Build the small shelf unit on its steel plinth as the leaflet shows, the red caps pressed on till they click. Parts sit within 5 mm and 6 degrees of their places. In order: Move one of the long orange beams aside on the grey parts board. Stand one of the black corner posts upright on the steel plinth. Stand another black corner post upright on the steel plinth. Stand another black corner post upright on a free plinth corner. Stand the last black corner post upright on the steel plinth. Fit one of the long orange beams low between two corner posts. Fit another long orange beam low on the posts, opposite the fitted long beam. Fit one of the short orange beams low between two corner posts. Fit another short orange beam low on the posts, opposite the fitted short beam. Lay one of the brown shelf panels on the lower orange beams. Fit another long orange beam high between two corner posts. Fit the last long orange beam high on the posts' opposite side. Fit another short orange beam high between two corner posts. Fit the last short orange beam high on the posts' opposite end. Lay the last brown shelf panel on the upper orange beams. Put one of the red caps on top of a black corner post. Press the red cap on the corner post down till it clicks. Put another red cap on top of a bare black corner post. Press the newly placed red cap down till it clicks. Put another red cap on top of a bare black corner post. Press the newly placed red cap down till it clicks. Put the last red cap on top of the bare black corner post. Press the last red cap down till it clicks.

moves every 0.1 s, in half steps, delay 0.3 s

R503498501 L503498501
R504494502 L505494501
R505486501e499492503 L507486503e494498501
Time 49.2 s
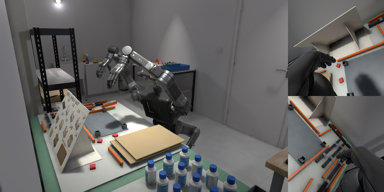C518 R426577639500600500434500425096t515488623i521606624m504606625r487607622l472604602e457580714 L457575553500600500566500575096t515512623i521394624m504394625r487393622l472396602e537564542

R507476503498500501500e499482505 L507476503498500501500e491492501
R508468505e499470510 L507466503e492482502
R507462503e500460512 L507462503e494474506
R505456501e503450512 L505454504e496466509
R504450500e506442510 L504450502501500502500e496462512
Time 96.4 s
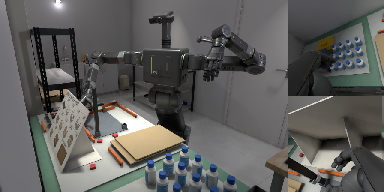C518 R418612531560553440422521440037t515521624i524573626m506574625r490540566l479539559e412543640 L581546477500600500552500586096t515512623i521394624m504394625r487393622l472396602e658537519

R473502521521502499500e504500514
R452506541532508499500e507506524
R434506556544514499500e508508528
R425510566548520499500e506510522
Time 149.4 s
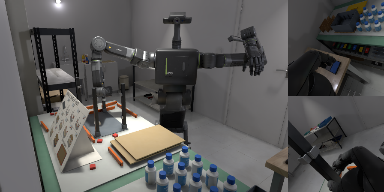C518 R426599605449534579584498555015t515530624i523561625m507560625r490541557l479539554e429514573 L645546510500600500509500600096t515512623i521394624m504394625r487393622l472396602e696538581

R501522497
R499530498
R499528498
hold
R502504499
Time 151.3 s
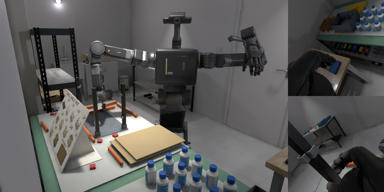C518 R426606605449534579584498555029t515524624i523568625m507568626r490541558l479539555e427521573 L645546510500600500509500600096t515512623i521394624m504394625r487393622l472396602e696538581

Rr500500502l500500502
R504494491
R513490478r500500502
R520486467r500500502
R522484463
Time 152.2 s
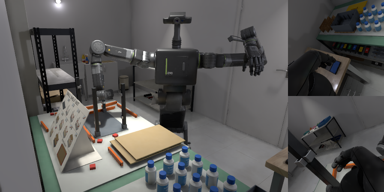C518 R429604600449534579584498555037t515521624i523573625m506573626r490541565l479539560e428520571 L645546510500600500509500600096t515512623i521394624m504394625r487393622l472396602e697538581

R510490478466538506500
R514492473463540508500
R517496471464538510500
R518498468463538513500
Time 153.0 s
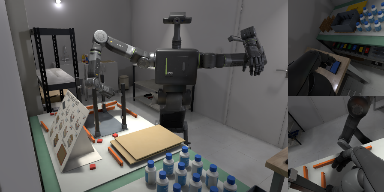C518 R436602590478562576597520512037t515521624i523573625m506573626r490541566l479539560e431504585 L645546510500600500509500600096t515512623i521394624m504394625r487393622l472396602e696538581

R501500455462536514500
R498500454462536514500
R495502454462536514500
R493504453463536515500
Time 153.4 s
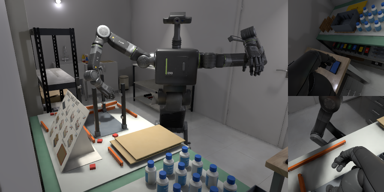C518 R439603581489579560594529480037t515521624i523573625m506573626r490541566l479539560e434497594 L645546510500600500509500600096t515512623i521394624m504394625r487393622l472396602e697538581

R489506451463536515500
R488508449463538515500
R483510449463538513500
R482512450463540513500
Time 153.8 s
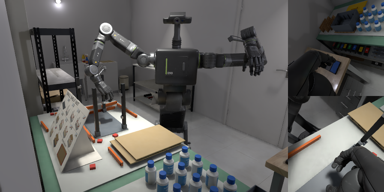C518 R438604572493591540582528450037t515521624i523573625m506573626r490541566l479539560e437493604 L645546510500600500509500600096t515512623i521394624m504394625r487393622l472396602e697538581

R479512450465540512500
R476514449466540513500
R474516448468542512500
R472518447468544510500
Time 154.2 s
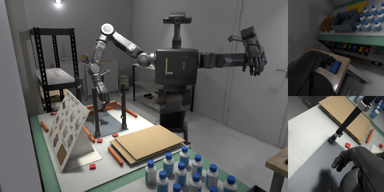C518 R435606562492598520565521426037t515521624i523573625m506573626r490541566l479539560e438495614 L645546510500600500509500600096t515512623i521394624m504394625r487393622l472396602e696538581

R471518448470546509500
R469520449473546509500
R469522449475548508500
R468524447477548509500
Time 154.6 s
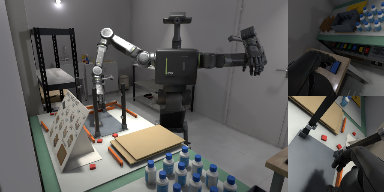C518 R429610550486599498535503406037t515521624i523573625m506573626r490541566l479539560e436502621 L645546510500600500509500600096t515512623i521394624m504394625r487393622l472396602e696538581

R468524447479550508500
R466524448483552506500e470556466
R468522451486554504500
R471520456490554503500
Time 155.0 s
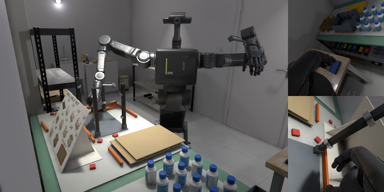C518 R422614539478597487502487401037t515521624i523573625m506573626r490541566l479539560e431515624 L645546510500600500509500600096t515512623i521394624m504394625r487393622l472396602e696538581

R476518463493554504500
R478516471498554504500
R483516475501554502500
R486516476505556501500
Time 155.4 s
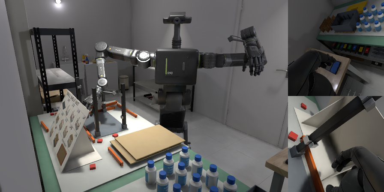C518 R416619530470594487467477409037t515521624i523573625m506573626r490541566l479539560e425526616 L645546510500600500509500600096t515512623i521394624m504394625r487393622l472396602e696538581

R490516480510554501500
R492516484514554501500
R496512489513542499500
R500508493
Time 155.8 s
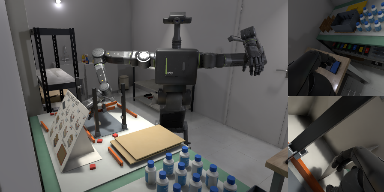C518 R412623526466594499435476428037t515521624i523573625m506573626r490541566l479539560e422537605 L645546510500600500509500600096t515512623i521394624m504394625r487393622l472396602e696538581

R501500497503506501500
hold
hold
R500516500t500503500i500498500m500496500
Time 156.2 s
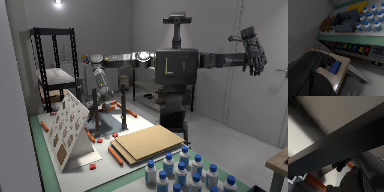C518 R411625524469594516417481447037t515521624i523573625m506573626r490541566l479539560e422546595 L645546510500600500509500600096t515512623i521394624m504394625r487393622l472396602e697538581

R500534500501498502500t500505500i500496500m500494500
R500542500t500505500
R499540498t500504500i500496500m500497500
R499530498i500499500m500498499
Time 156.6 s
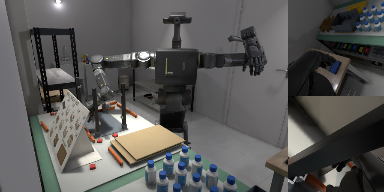C518 R411626524468594516417481447036t515521624i523573625m506572626r490541566l479539560e422547594 L645546510500600500509500600096t515512623i521394624m504394625r487393622l472396602e697538581

R500520500t501508498i500496499m500495498r500500499l500500499
R500514500t500501500i501500500m500499500r499500500l500501500
R500514500t500506498i500497499m500497499r500500499l500500499
R501516497t499497501i500500501m500502501r500500501l500500501
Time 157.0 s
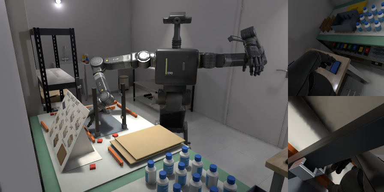C518 R411634524468593516418481447026t515526624i523568625m506567625r490541566l479539560e422550591 L645546510500600500509500600096t515512623i521394624m504394625r487393622l472396602e696538581

R501516497
R502516499t500496501
R500514500m500501500
R500508500
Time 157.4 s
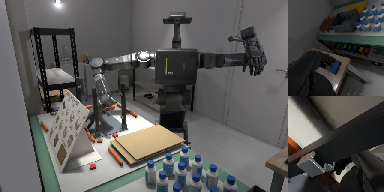C518 R410637525468593516418481447019t515531623i524566625m506564624r490540565l479539559e422552590 L645546510500600500509500600096t515512623i521394624m504394625r487393622l472396602e697538581

hold
hold
Rt500502500i500496500m500498500
Rt500504500i500494500m500495500
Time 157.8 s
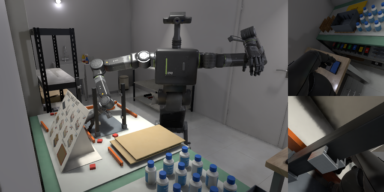C518 R411640525468593516418481447024t515527624i524567626m506566625r490540566l478539560e423553589 L645546510500600500509500600096t515512623i521394624m504394625r487393622l472396602e697538581

R499500498t500504500i500494500
Rt500504500i500494499m500495500
Rt500504500i500494500m500495500
Rt500499500i500495500m500495500
Ri500495500m500495500
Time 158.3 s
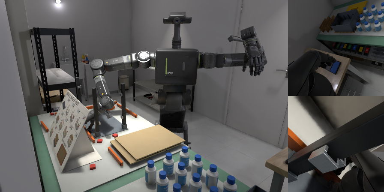C518 R410640525468593516418481447016t515531624i524561626m506562625r490540566l478539560e423553589 L645546510500600500509500600096t515512623i521394624m504394625r487393622l472396602e697538581

Rt500501500i500498500m500499500
Rt501509498i499496498m500498498r500500499l501500499
Rt501517495i498493497m500495497r500500497l501500497
Rt502521493i498491496m499492496
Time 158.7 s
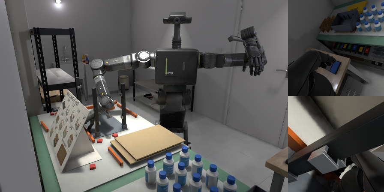C518 R410640525468593516418481447010t515531624i524556626m506557625r490540566l478539560e423553589 L645546510500600500509500600096t515512623i521394624m504394625r487393622l472396602e697538581

Rt502519493i498490496m499492496r500500497l501500497
R502498499m499491496r500500497l501500497
hold
Rr500500497l500500498
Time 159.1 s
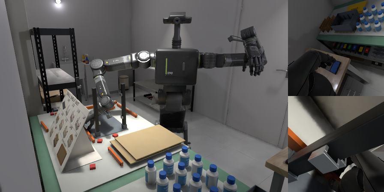C518 R410640525468593516418481447006t515534624i523555625m506556625r490540564l479539558e423553589 L645546510500600500509500600096t515512623i521394624m504394625r487393622l472396602e697538581

Rr500500497l500500498
hold
Rr500501497l500501498
Rl501499501
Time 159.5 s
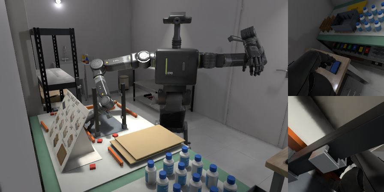C518 R411640525468593516418481447006t515534624i524555625m506556625r491540561l479539555e423553589 L645546510500600500509500600096t515512623i521394624m504394625r487393622l472396602e697538581

hold
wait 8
R499490498
R499480498
R502466499
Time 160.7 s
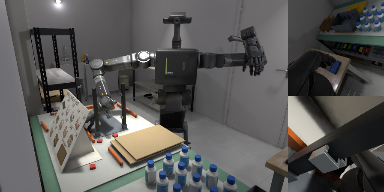C518 R411640525468593516418481447006t515534624i524555625m506556625r491541557l480538554e423553589 L645546510500600500509500600096t515512623i521394624m504394625r487393622l472396602e697538581

R502456499
R502446499
R500448500
R500466500
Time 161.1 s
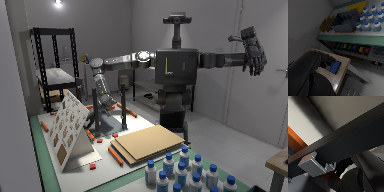C518 R411636525468593516418481447006t515534624i524555625m506556625r491541557l480538554e422552590 L645546510500600500509500600096t515512623i521394624m504394625r487393622l472396602e697538581

hold
R501496497
hold
hold
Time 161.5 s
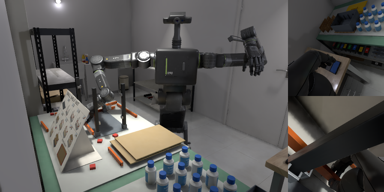C518 R411628525468593516418481447006t515534624i524555625m506556625r491541557l480538554e422547594 L645546510500600500509500600096t515512623i521394624m504394625r487393622l472396602e697538581

R479476527499500503500
R462450553501502502500
R465432570506502499500
R485434565510502494500
R493456551507502491500e511458557
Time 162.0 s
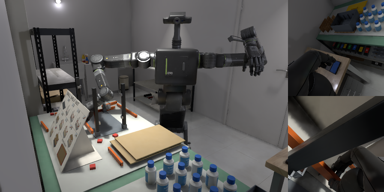C518 R408625528467593516418480447006t515534624i524555625m506556625r491541557l480538554e422546595 L645546510500600500509500600096t515512623i521394624m504394625r487393622l472396602e697538581

R494480532499502491500
hold
R497498502
hold
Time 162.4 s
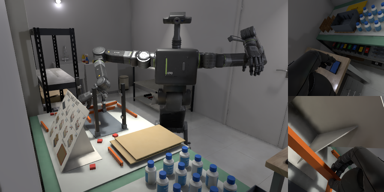C518 R404614540471594520416486447006t515534624i524555625m506556625r491541557l480538554e423533609 L645546510500600500509500600096t515512623i521394624m504394625r487393622l472396602e696538581

hold
R502498499
hold
hold
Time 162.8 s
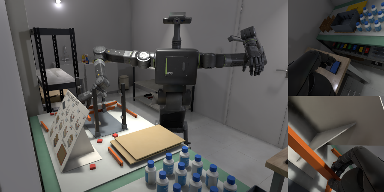C518 R404614541473594520416487448006t515534624i524555625m506556625r491541557l480538554e424532612 L645546510500600500509500600096t515512623i521394624m504394625r487393622l472396602e696538580

hold
R502500499
hold
hold
hold
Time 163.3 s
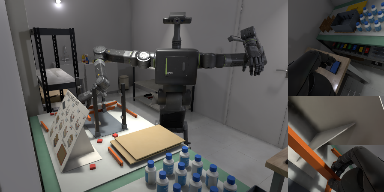C518 R404614541473594520416486448006t515534624i524555625m506556625r491541557l480538554e424532612 L645546510500600500509500600096t515512623i521394624m504394625r487393622l472396602e696538581

R507496500502502499500
R514496503502504499500
R518498506502504499500
R516498507502504499500
R511498510
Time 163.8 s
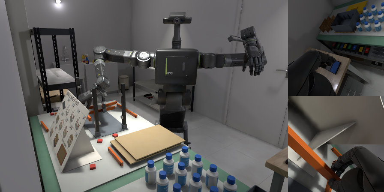C518 R405614542473594520415487448006t515534624i524555625m506556625r491541557l480538554e424532612 L645546510500600500509500600096t515512623i521394624m504394625r487393622l472396602e697538581

R506498510
R508500509500494500500
R514500508500490500500
R515504505500490500500
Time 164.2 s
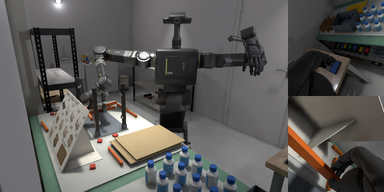C518 R407614544474594522414488450006t515534624i524555625m506556625r491541557l480538554e424532612 L645546510500600500509500600096t515512623i521394624m504394625r487393622l472396602e696538581

R512508500
R505508497
hold
hold
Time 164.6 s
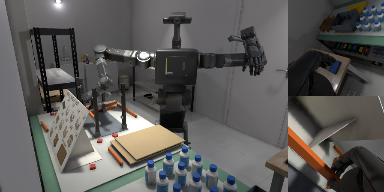C518 R410615546473594520417488446006t515534624i524555625m506556625r491541557l480538554e424530614 L645546510500600500509500600096t515512623i521394624m504394625r487393622l472396602e696538581

R502498499
R502498499500498500500
hold
hold
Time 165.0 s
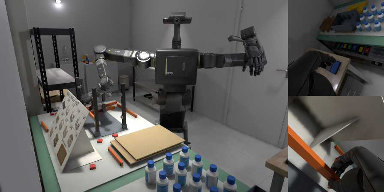C518 R410616545473594520417488445006t515534624i524555625m506556625r491541557l480538554e424530613 L645546510500600500509500600096t515512623i521394624m504394625r487393622l472396602e696538581

R501500497
R499502498
R499506498499498498500
R501508497
R501510497500500500500
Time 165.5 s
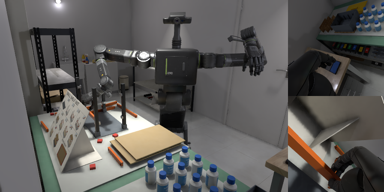C518 R410616546473594520418488445006t515534624i524555625m506556625r491541557l480538554e424530613 L645546510500600500509500600096t515512623i521394624m504394625r487393622l472396602e696538581

R501510497
R501510497
R501510497
hold
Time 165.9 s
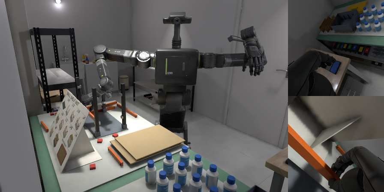C518 R410618546473594519418488444006t515534624i524555625m506556625r491541557l480538554e424530613 L645546510500600500509500600096t515512623i521394624m504394625r487393622l472396602e696538581

hold
hold
Rt501515495i498492497m500493497
R501496497t501506498i499497499m500497499
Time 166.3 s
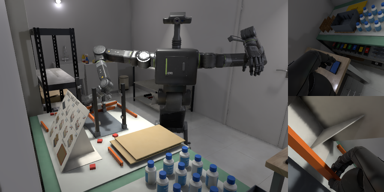C518 R410620546473594519418488444006t515534624i524555625m506555625r491541557l480538554e424531612 L645546510500600500509500600096t515512623i521394624m504394625r487393622l472396602e696538581

R504486495t500499500i500501500m500501500
R508474493t500499500i500501500
R509466492t500499500i500502500m500502500
R509460492t500498500i500502500m500502500
R508442490499498498500t500495500i500506500m500506500r500500501l500500501
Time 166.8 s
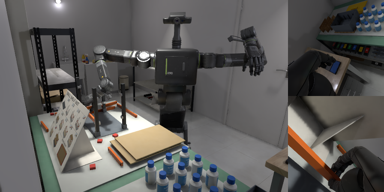C518 R410619545473594519418488444008t515533624i523556626m506556625r491541557l480538554e424531612 L645546510500600500509500600096t515512623i521394624m504394625r487393622l472396602e696538581

R504420491t500492500i500511500m500510500r500498503l500500503
R497404495499498498500t500494500m500509500r500499506
R495394499r499500504
R497390499r499500503l500500501
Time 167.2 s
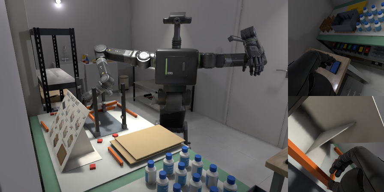C518 R412611544473595519418488444013t515530624i523559626m506559625r491541557l479538554e425529615 L645546510500600500509500600096t515512623i521394624m504394625r487393622l472396602e697538581

R503390498r500500502l500500501e515490533
R512392493501502502500r500500502l500500501e506500517
R515400491m500501501r500500502e500508500
R514436492503502501500r500500502l500501501
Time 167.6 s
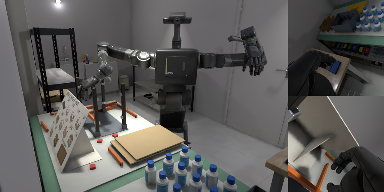C518 R411590544474595518418488443028t515525624i523568626m506568625r490540563l479538557e429523623 L645546510500600500509500600096t515512623i521394624m504394625r487393622l472396602e696538581

hold
Rl500501501
hold
hold
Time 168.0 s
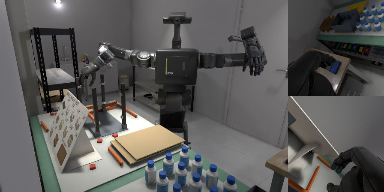C518 R414571543473595518418488444029t515524624i523568626m506569626r490540565l479538558e429524625 L645546510500600500509500600096t515512623i521394624m504394625r487393622l472396602e696538580

hold
hold
R499500494
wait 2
R499498498
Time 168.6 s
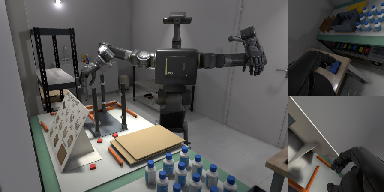C518 R414571543473594519418488444029t515524624i523568626m506569626r490540566l479539559e429524625 L645546510500600500509500600096t515512623i521394624m504394625r487393622l472396602e696538580

hold
hold
B501504500
B502514500
B505528499
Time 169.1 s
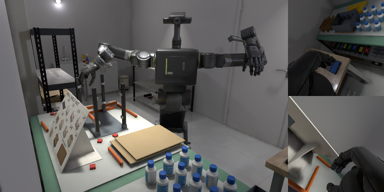C518 R414571543473594519418488444029t515524624i523568626m506569626r490540566l479539559e429524624 L645546510500600500509500600096t515512623i521394624m504394625r487393622l472396602e696538580

B507542499
B509551498
B509553498
B508550498
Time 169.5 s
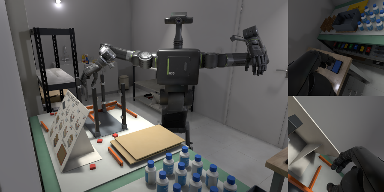C518 R419572541474595519418488445029t515524624i523568626m506569626r490540566l479539559e434524623 L650545509501600499510500600096t515512623i521394624m504394625r487393622l472396602e702538579

B507542499
B505529500
B502513500
hold
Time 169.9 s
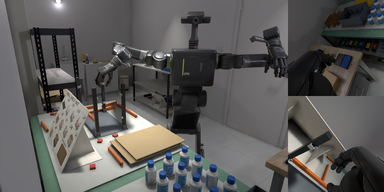C518 R443571536473594519418488445029t515524624i523568626m506569626r490540566l479539559e455524618 L674547502500600500510500600096t515512623i521394624m504394625r487393622l472396602e722538573

R491504501500500500500
hold
hold
hold
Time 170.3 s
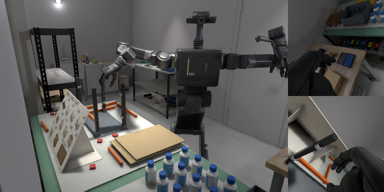C518 R446571535473594519417488445029t515524624i523568626m506569626r490540566l479539559e463524617 L677546501500600500510500599096t515512623i521394624m504394625r487393622l472396602e730538570

hold
R501498497
hold
hold
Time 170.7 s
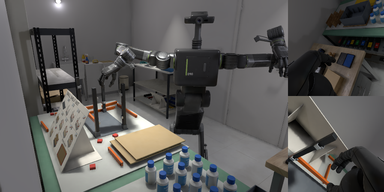C518 R447571535473594519418488445029t515524624i523568626m506569626r490540566l479539559e462524616 L677546501500600500510500600096t515512623i521394624m504394625r487393622l472396602e729538571

hold
R492526507508512486500t500495501i500505500m500505500
R484554519515526475500
R472576538517540471500t500496500
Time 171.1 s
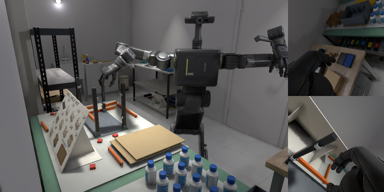C518 R446571535473594519417488445029t515524624i523568626m506569626r490540566l479539559e462524616 L677546501500600500510500599096t515512623i521394624m504394625r487393622l472396602e729538571

R466582556514546477500i500502500
R461584570510552482500
R458578577509552488500
R456572578508552490500
